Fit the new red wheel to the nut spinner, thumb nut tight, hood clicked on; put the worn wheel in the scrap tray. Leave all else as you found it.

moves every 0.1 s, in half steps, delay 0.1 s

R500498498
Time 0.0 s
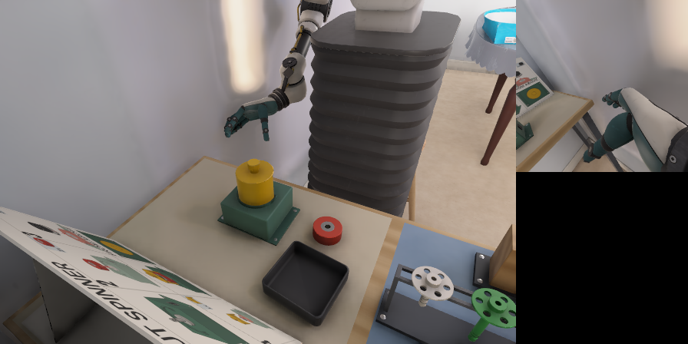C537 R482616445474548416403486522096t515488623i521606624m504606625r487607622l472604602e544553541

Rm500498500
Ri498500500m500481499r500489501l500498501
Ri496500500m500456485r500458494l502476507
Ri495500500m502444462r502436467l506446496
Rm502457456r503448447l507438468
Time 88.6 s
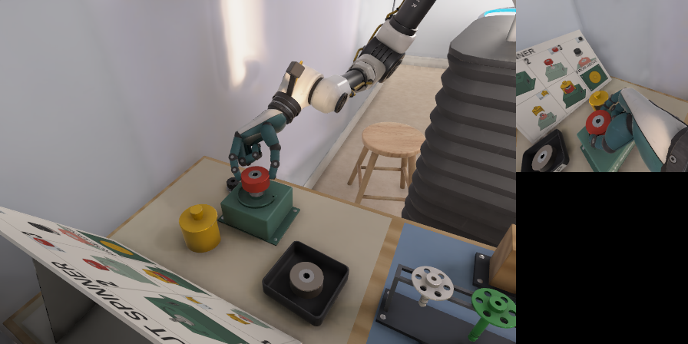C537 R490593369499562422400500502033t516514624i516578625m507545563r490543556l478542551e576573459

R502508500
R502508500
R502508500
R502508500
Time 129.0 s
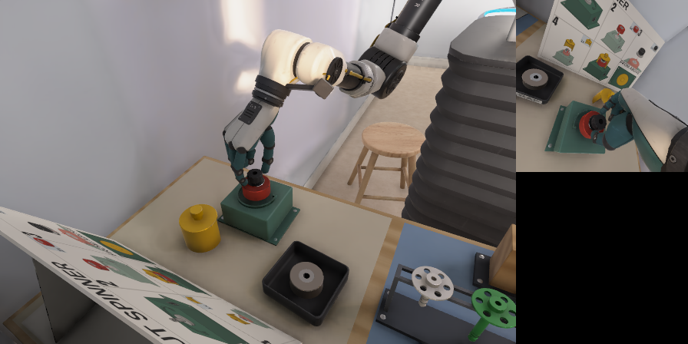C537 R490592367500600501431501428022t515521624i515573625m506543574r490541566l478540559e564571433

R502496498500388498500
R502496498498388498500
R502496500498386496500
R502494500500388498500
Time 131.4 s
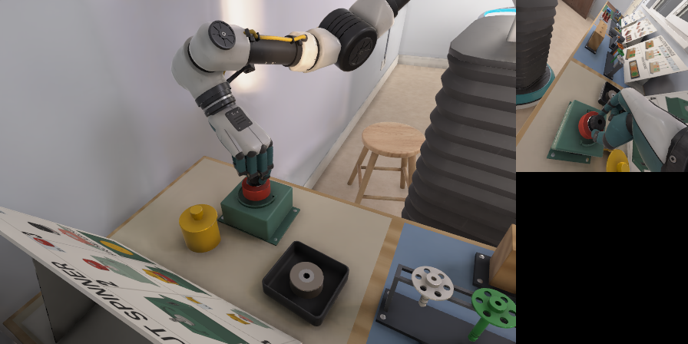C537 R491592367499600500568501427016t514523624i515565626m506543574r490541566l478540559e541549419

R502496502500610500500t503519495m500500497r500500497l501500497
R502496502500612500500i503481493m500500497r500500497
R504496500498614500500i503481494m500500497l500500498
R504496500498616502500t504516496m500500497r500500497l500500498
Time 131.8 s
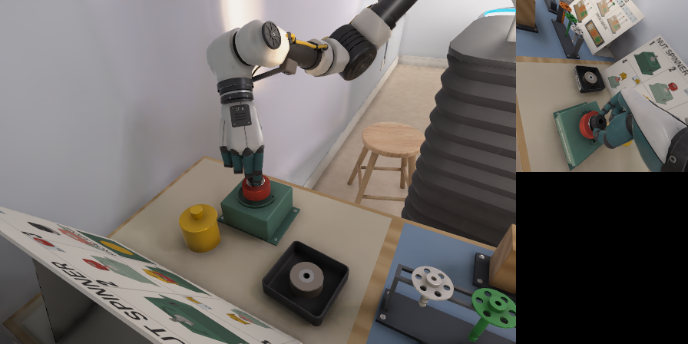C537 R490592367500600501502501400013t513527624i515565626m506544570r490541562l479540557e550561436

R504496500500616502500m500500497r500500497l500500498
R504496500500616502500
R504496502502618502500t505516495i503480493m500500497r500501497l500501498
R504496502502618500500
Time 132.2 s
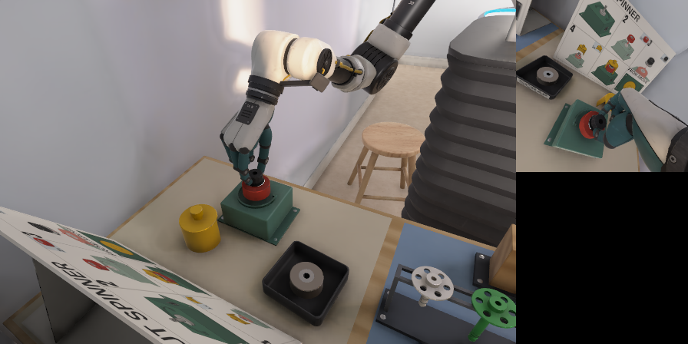C537 R490592367501600500429501430013t513527624i515565626m506544567r490541559l479540554e564571433

R504496502502616500500i503481494m500500497l500501498
R504496500502616500500
R506496500502616502500t503516496m500501498r500501499l500501498
R506496500502616500500
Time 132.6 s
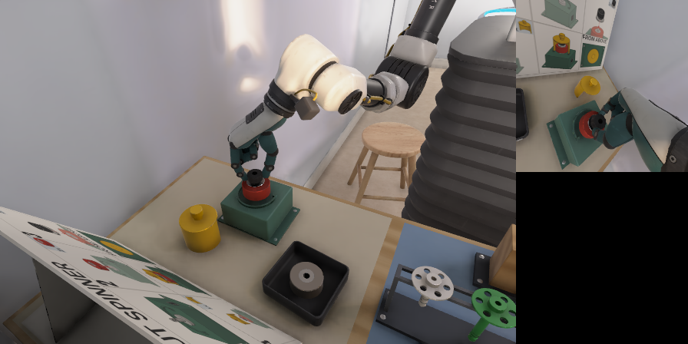C537 R490592368501600499400501504013t515527624i516565626m506544564r490541557l478541552e573571414

R506496498502618500500
R504496498502616500500
R504494498502604500500
R506494500502588498500
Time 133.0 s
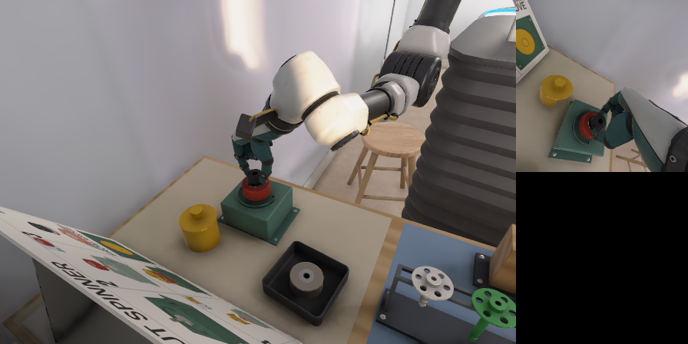C537 R490592368500600499435501576013t514526624i516565626m506545563r490542556l478542551e569561398

R504494500502556498500
R504494500
R504494500500506500500
hold
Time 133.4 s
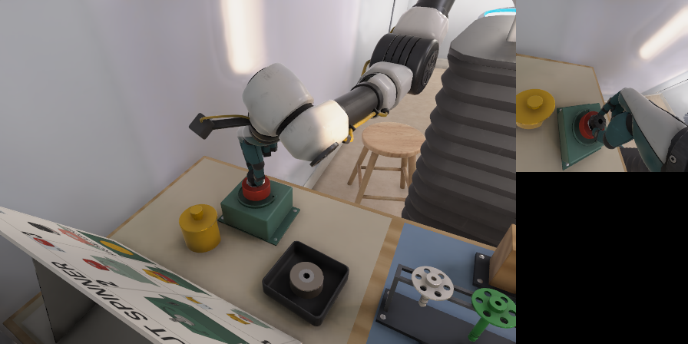C537 R491592368500600500471500596013t514526624i516565626m506545563r490542556l478542551e562552392

hold
R504496498500498500500t502510498i501488497
R504496498500490500500t500502500i500498500
R502496498500468500500t500498500i500502500
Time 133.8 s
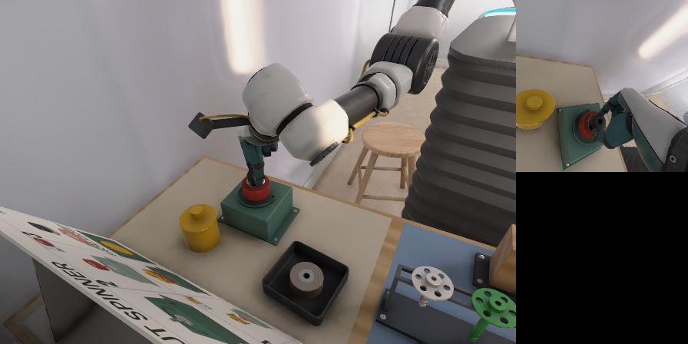C537 R491592368500600500471500596014t515526624i516565626m506545563r490542556l478542551e562552392

R502496500500442500500t500496500i501503500
R502496500500416500500t500493500i501507499m500500502r500499501l500499501
R502496500500400500500t500495500i500506499m500499506r500499504
R502496502500392502500t500498500i499504499m500500507l500499504
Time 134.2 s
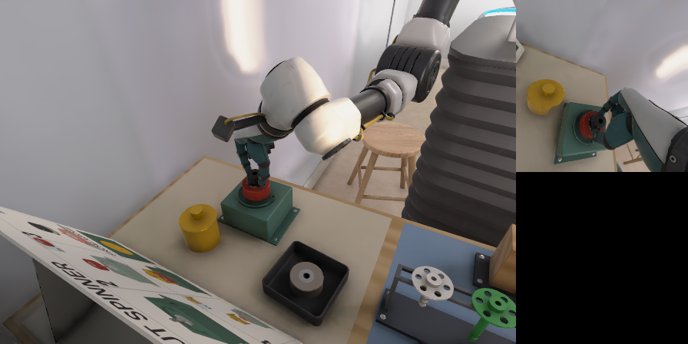C537 R491592367501600499439501579020t515522624i516569626m506545563r490542556l478541551e567560397

R502496502500390502500i499501500m500500506r500499507l501499503
R502498500500390502500m500500506l501499506
R502498500500390500500r500499505
R502498500500390500500l500499504
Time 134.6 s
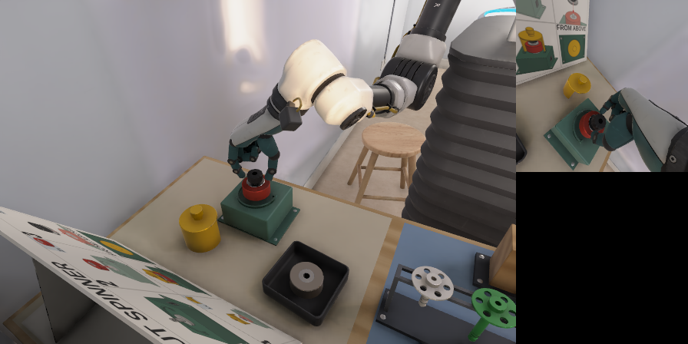C537 R490592367501600500401501514024t515520624i515574625m506544571r490540563l479540555e574571411

R504496500498388500500l500500502
R504496498498388500500m500500501
R504496498500390498500
R502496500500390498500
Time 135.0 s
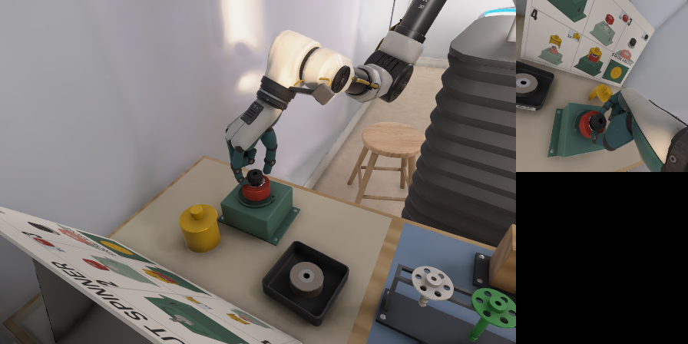C537 R491592367500600501420500440023t515520624i515574625m506544574r490540566l479539559e567572430

R502496500498390498500
R502496500498388498500
R502496500498390498500
R502496500500390498500
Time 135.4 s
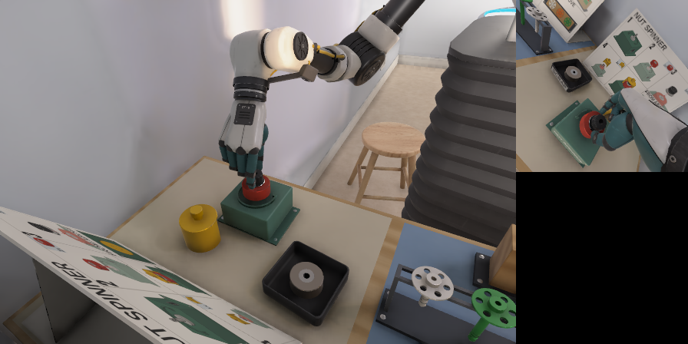C537 R491592367499600501485501401023t515520624i515574625m506544574r490540566l479539559e553563438

R504496500500390498500
R504494500500400498500
R504494500500420498500
R504494500500452498500
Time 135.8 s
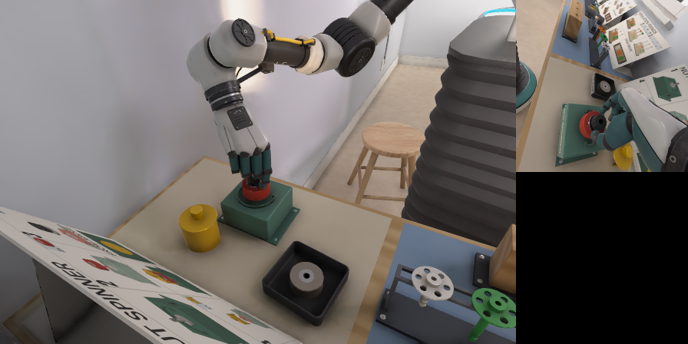C537 R490592367499600500556501417023t515520624i515574625m506544574r490540566l479539559e543552424

hold
hold
hold
R504496502
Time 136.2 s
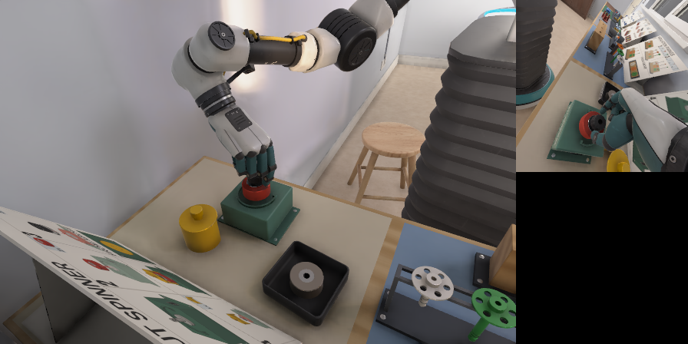C537 R491592367500600500572500431023t515520624i515574625m506544574r490540566l479539559e541547417

hold
hold
Rt500505500i499495500
R502498500500502500500
R502498500500504500500i500495500
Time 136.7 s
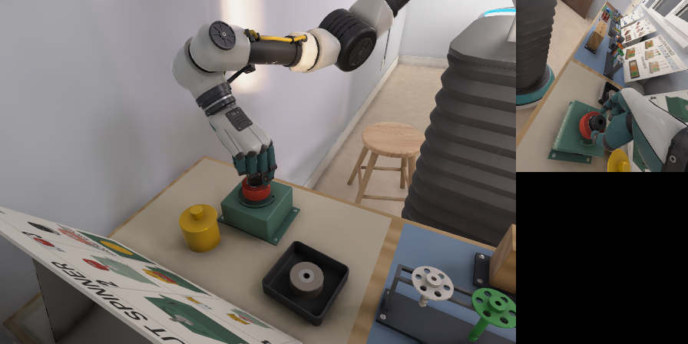C537 R491592367500600500572500431022t515521624i515573625m506544574r490540566l479539559e541547417

R502496500500504500500t500504500i500494500
R504496500500504500500t500499500i500494500
R504496500500506500500t500498500i500494500
R504496500500508500500t500506499i501494499
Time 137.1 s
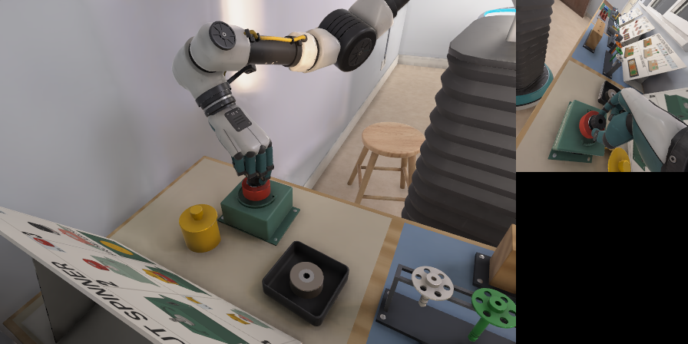C537 R491592367500600500570500429015t515525624i515567626m506544574r490540566l479539559e541548418

R504496502500514502500t502520495i503482494m500500497r500501498l500500498
R502496502500542502500t503532489i505471487r500500497
R502496502500574500500t504533487i506469485m500500497l501500497
R502496502500592500500t505534487i505468485m500500497r500500497
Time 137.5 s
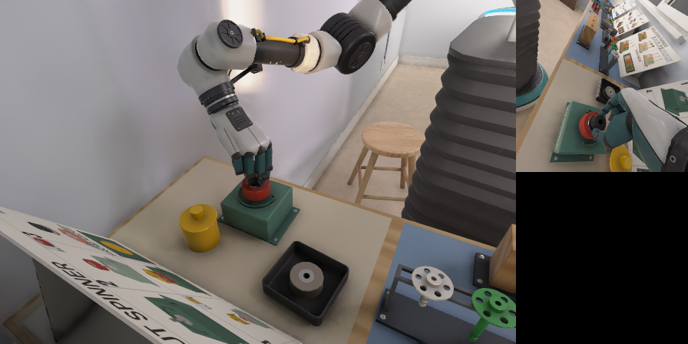C537 R491592367499600500560501420013t514526624i516564625m507544572r490541564l478539558e543551422

R504496502500594500500m500500497r500500497l501501498
R502496500500594500500t507533487m500500497l500501498
R502496500500596500500t508533487m500500497r499500497l500500498
R502496500500596502500m500500497l500500498
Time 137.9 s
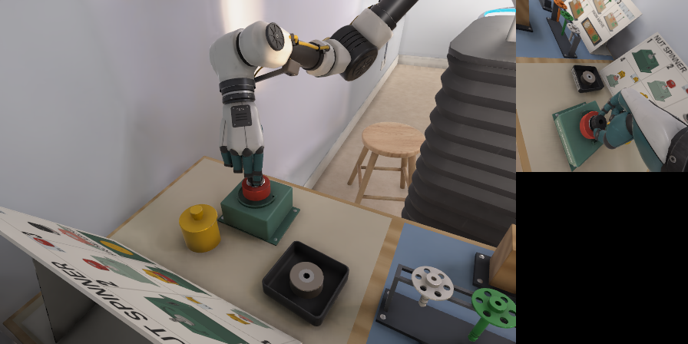C537 R491592367501600501499501400012t512527624i516564625m507544569r491540561l479540555e550561436

R504496502500594502500m500500497r500501497l500501498
R504496502500594502500
R504496502500596502500i506468485m500500497r500501498l500501498
R504496500502596500500
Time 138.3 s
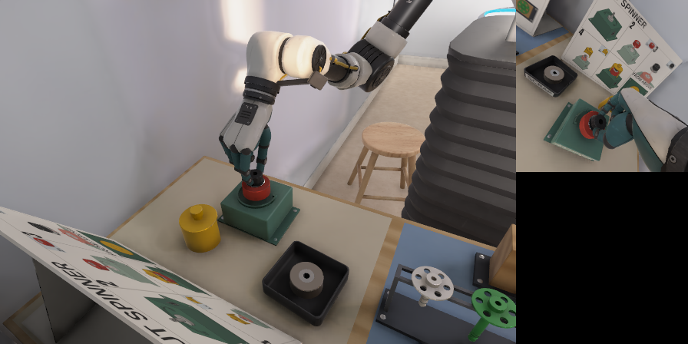C537 R490592367501600500438500422012t514527624i516564625m507544565r490541558l479541553e562570435

R504496500502590500500
R504496500502574500500m500501499r500501499
R506494500502554502500
R506494500502542502500
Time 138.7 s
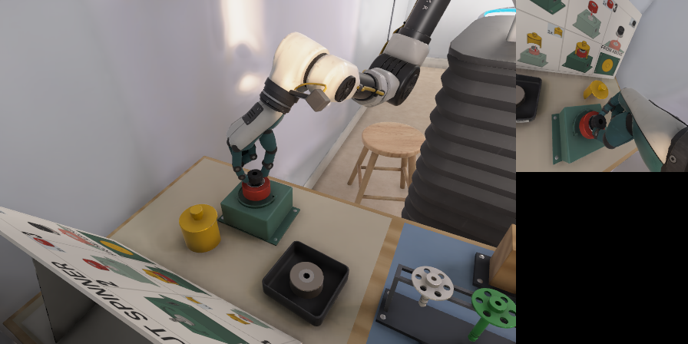C537 R490592367501600499404501472012t515527624i515564625m507544563r490541557l478541551e571573422

R504496500502540500500r499502499
R504496500502540500500
R506494500500540500500
R504494498500540500500
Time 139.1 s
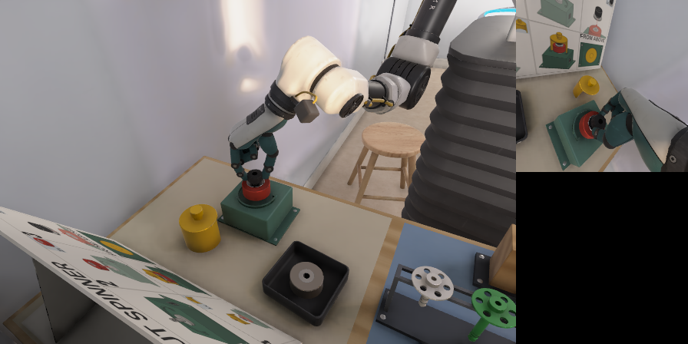C537 R490592368500600500400500500012t516527624i515564625m507545562r490543556l478541551e574572415

R504496498500540500500
R504494498502540500500
R504494500502540500500
R504494500500540498500
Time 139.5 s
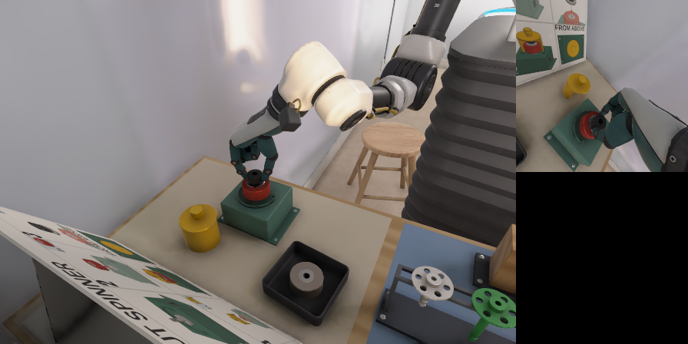C537 R490592368500600500404500528012t514527624i515564625m507545562r490543556l478541551e574569409

R506494500500540500500
R506494500502540500500
R506494500502540500500
R506494500500540498500
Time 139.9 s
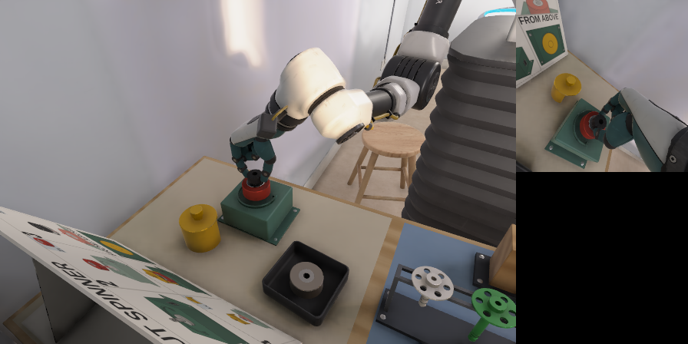C537 R490592367500600500415500553012t512527624i515564625m507545562r490543556l478541551e572566403

R506494502500540498500t510533487
R506494502500530500500
R506494502502522500500
R506494500500516498500t512533487
